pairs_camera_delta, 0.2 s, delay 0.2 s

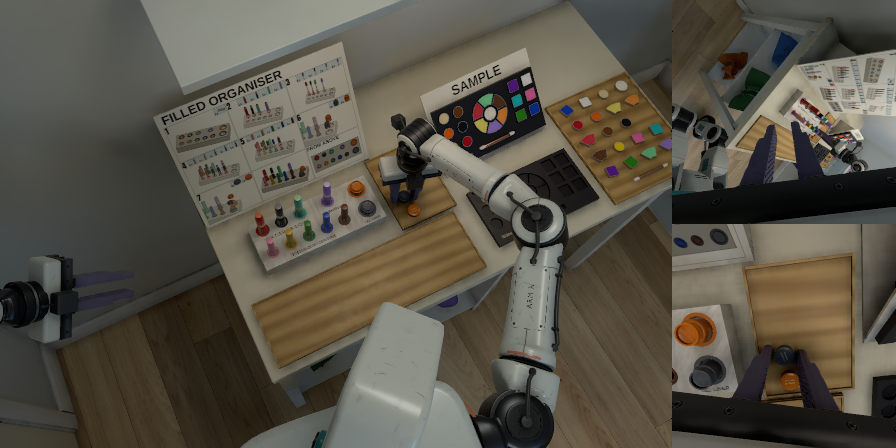R 158 -67 1393, 1 38 92, 98 -18 7, 37. L -376 107 1065, 53 -7 85, 7 -99 -13, 23. Base. Camera 1284, -1 -38 -92

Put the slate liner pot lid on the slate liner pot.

R: position x=+0 y=+0 z=+0 grip=-37 | base forward=+0 left=+0 turn_left=+0.0
